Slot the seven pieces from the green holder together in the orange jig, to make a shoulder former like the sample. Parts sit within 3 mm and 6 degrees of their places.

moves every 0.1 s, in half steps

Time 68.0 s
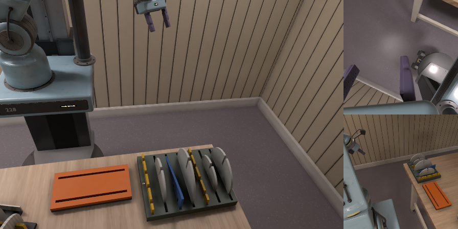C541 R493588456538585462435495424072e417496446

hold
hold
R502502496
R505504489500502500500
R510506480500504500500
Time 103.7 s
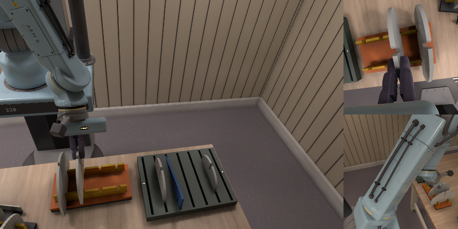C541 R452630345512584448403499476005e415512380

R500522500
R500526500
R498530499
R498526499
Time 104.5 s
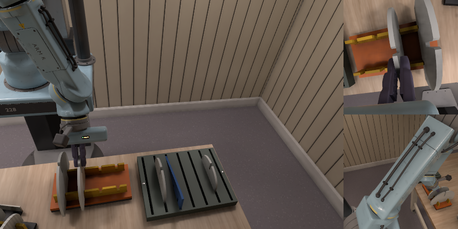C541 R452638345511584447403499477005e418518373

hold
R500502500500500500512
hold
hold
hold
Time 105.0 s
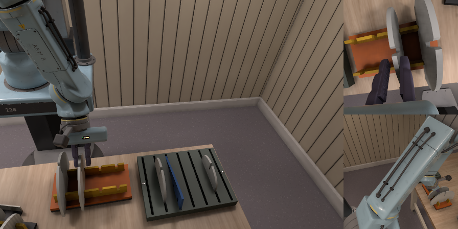C541 R452638345511584448403499477018e418519373

R498496499
R494490499
R492474498
R496450498
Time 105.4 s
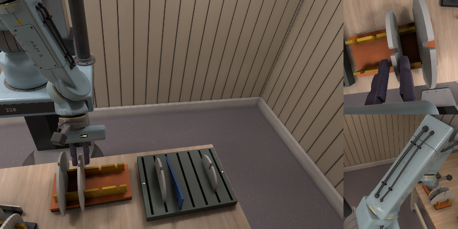C541 R451635345511584448403499477018e416516375

R517434502
R548434507502498501500
R577452508
R594476510502500501500
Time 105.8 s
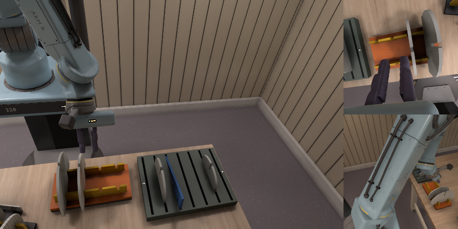C541 R460622346512585448403499476018e417508388

R604498513
R604512513502500501500e556536484
R604520513
R600526511503500499500
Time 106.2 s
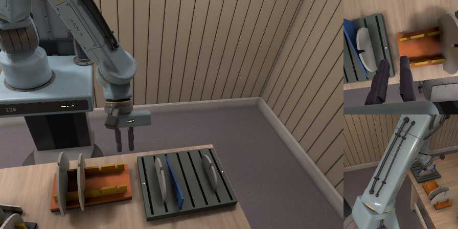C541 R483624349511585449403498476018e429515386

R599532513
R594542510
R574554509
R540564505502498501500
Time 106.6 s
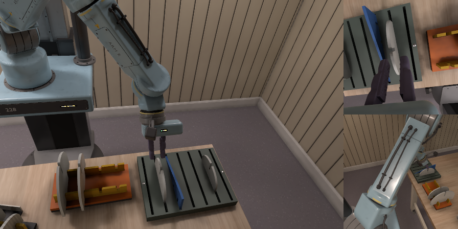C541 R503633351511586450403499476018e444528383

R515562501
R503548499
R500524500
R499508502
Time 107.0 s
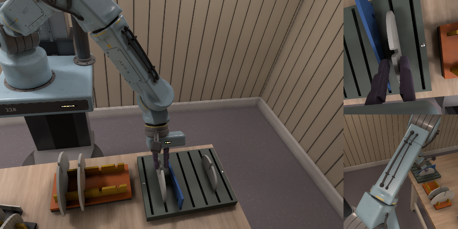C541 R505643351511586451403498475018e449535382

hold
hold
hold
R503502499500502500494
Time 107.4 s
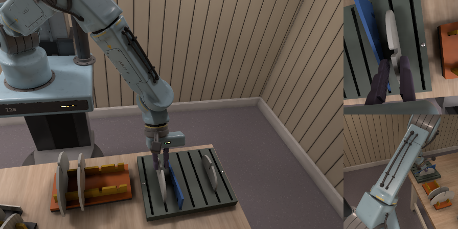C541 R505643351511586451403499475018e449535382

R506506501500502500482
hold
hold
hold
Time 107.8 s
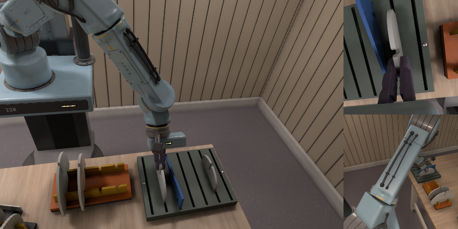C541 R506644352511586451403499476005e450536382

R500498500
R500478500
R494456499
R470444498
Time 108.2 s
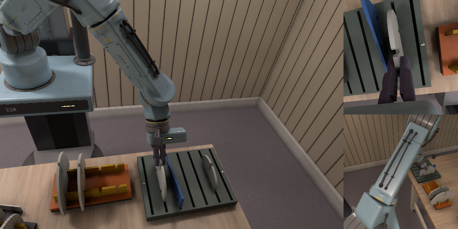C541 R504638352511586451403499476005e448532383

R437444495
R412456493e434442502
R399474491
R393486490
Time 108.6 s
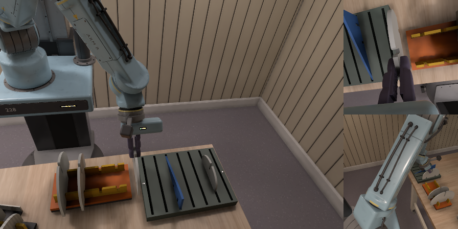C541 R485630350511586451403499476005e435520384

R392490492
R401496492
R418502494
R448512496
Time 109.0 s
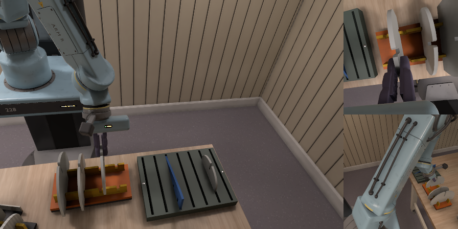C541 R465629349511586451403499476005e424513384

R479518498
R495514497
hold
hold
hold
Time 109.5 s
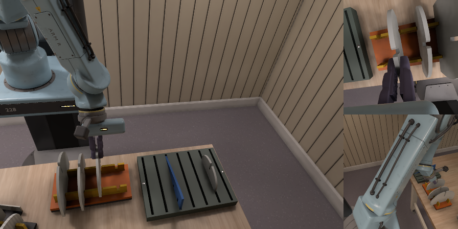C541 R463632348511586451403499476005e423514382

R500508500
R501514498
R501518498
R500520500
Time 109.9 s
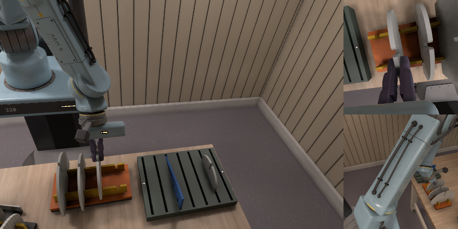C541 R464635348511586451403499476005e424516380

R500526500
R500530500
R500526500
R500518500
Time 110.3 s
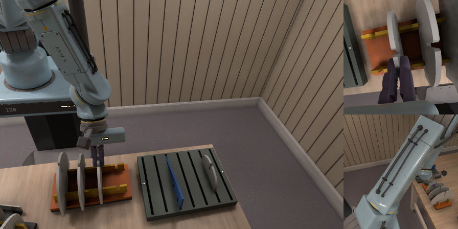C541 R464640348511586451403498476005e427521376

R500510500
hold
hold
hold
R500502500500500500512
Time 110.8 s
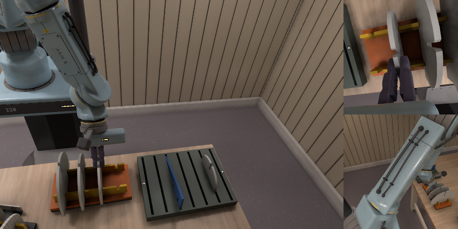C541 R464641348511586451403499476005e427521376

hold
hold
hold
R496496498
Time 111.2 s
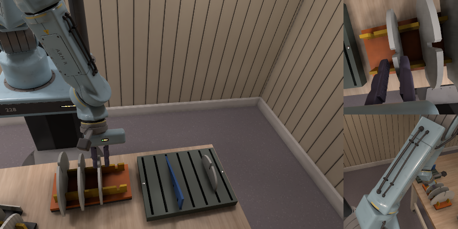C541 R463641348511586451403499476018e427522375

R492490498
R494470499
R500446500
R523434503
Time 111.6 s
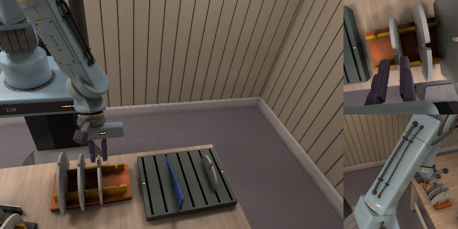C541 R463633348511586451403499476018e424516380

R556436509e505470547
R587452515497500501500e524490532
R601472518
R608488517
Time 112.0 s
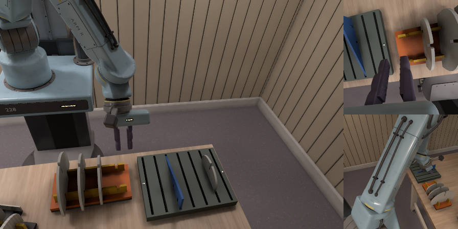C541 R482624351511586450403498477018e428514387

R606498516
R606502516498500499500
R608506517
R607510519
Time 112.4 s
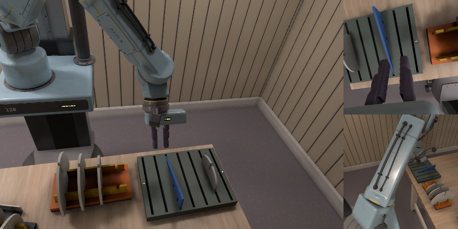C541 R506625355511585449403498477018e441522388

R604514517
R606520516499500497500
R604526516
R596536515498500499500e565576509
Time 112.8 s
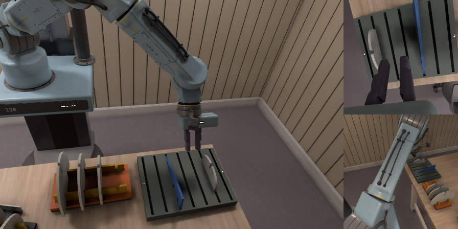C541 R529629358511585449403499477018e456535390

R592550514e564586511
R568562508496500498500e554582510
R537574506
R511566501
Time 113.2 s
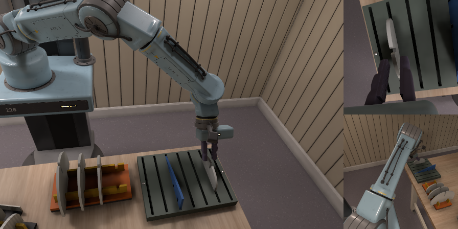C541 R541644361511584448403499477018e467553392

R503548499
R501524498
R498510499
R498502499
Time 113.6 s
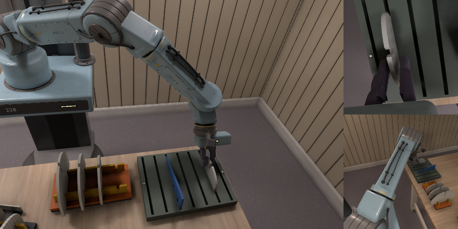C541 R541648360512584447403499477018e469557392

hold
hold
R506498501500498500494
R512496502500498500482
R510498503
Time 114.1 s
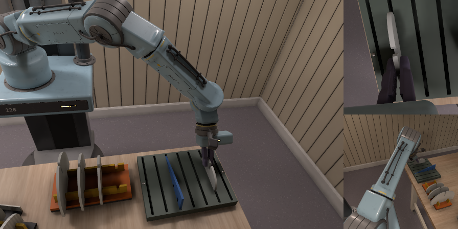C541 R543648361512584448403499476006e470558392

hold
hold
R500496500
R500480500
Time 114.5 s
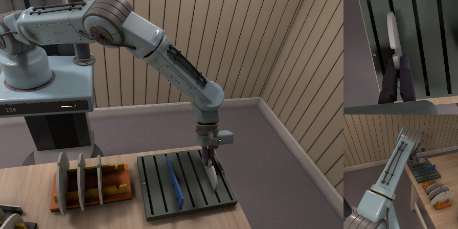C541 R543647361512584448403499476005e470558392

R496460500
R481438497
R461430493
R433442490
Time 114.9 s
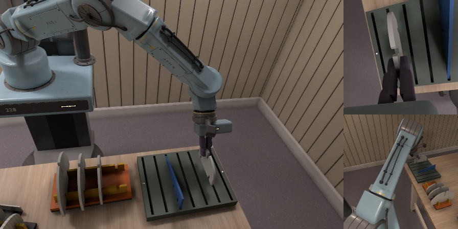C541 R537634360513584447403499476005e465547392

R412462488
R402476485
R397484485e438438484
R397490485e440444485
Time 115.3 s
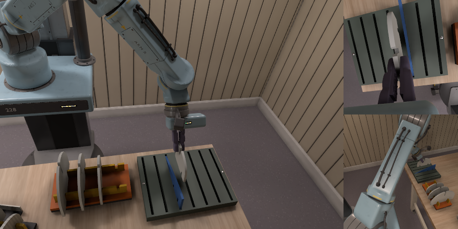C541 R515629357512584448403499476005e452531389

R397492485e444450491
R397494485
R398498484
R398502484
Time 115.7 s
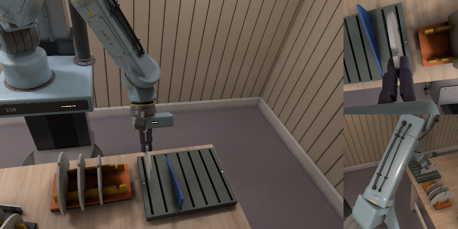C541 R492628353512584448403499476005e440521388

R402508485
R413520486
R431528489
R463530494
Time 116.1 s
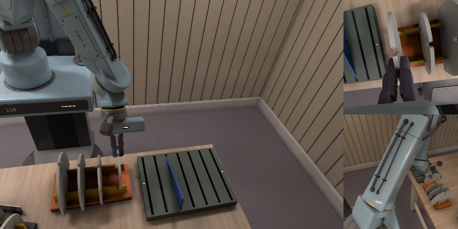C541 R475633351512584448403499476005e432517386

R487524500
R497514501
hold
hold
hold
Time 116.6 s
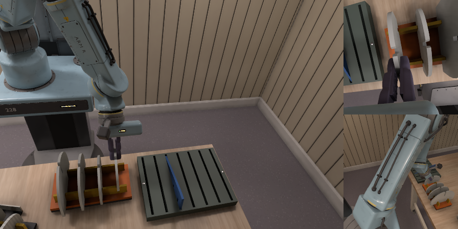C541 R475635351512584448403499476005e433519384

R501508498
R502516496
R501520498
R500520500
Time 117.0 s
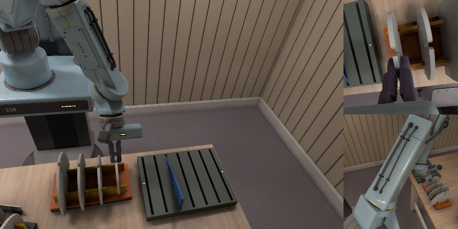C541 R475639351512584448403499476005e435521382

R500526500
R501530498
R500526500
R499518502
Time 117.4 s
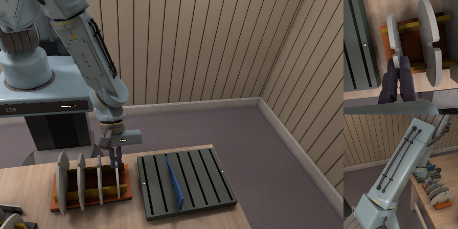C541 R475644351512584448403499476005e437525379

R499510502
hold
hold
R500502500500500500512
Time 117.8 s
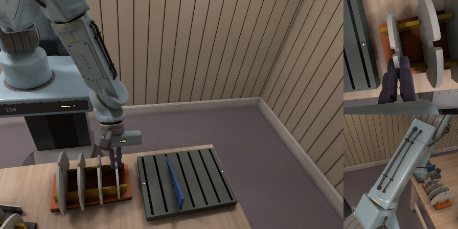C541 R475645351512584448403499476005e438526379

hold
hold
hold
hold
R496494498
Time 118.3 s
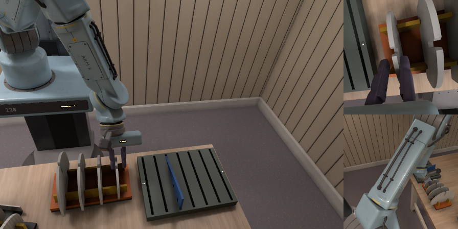C541 R475645351512584448403499476018e438527379

R493488496
R493468496
R498444499
R522432500e477456536
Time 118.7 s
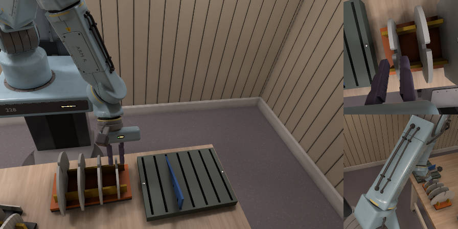C541 R474638350512584448403499476018e434521382

R555436499502500501500e494472533
R583460496e519498521
R597490496502500501500e539526502
R605512493
